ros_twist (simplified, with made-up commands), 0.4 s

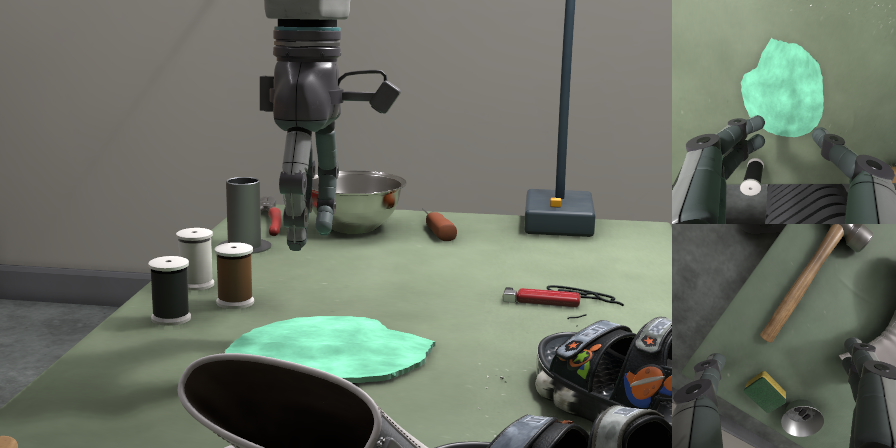R 677 34 144, 0 0 -100, 0 100 0, 126, tips 0 -75 146, 12 74 147, -12 74 147. L 270 582 123, 5 -5 -100, 72 -69 7, 52, tips 0 40 146, 12 -29 147, -12 -29 147. Camera 1051 92 367, -80 54 -26, 56 83 0

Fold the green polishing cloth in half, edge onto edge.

right_twist: {linear: {x: 0.000, y: 0.000, z: 0.000}, angular: {x: 0.00, y: 0.00, z: 0.00}}
right_gripper: {position: 0.126}
right_thumb: {thumb_x: 0.000, thumb_y: 0.000, thumb_z: 0.000}
right_index: {index_x: 0.000, index_y: 0.000, index_z: 0.000}
right_middle: {middle_x: 0.000, middle_y: 0.000, middle_z: 0.000}
left_twist: {linear: {x: -0.091, y: 0.076, z: -0.101}, angular: {x: -0.01, y: -0.04, z: 0.59}}
left_gripper: {position: 0.029}
left_thumb: {thumb_x: 0.000, thumb_y: -0.037, thumb_z: -0.010}
left_index: {index_x: 0.000, index_y: 0.029, index_z: -0.007}
left_middle: {middle_x: 0.000, middle_y: 0.029, middle_z: -0.007}
